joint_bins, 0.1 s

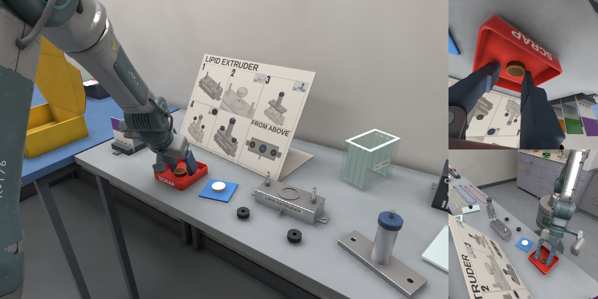R joints -8 29 110 -1 9 13, 666 87 25, 53 7 -85, 3 99 10, 43. Torso joints 32. Camera -7 -267 473, 84 26 -47, 28 -96 -4

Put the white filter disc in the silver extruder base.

128 128 128 128 128 128 121 128
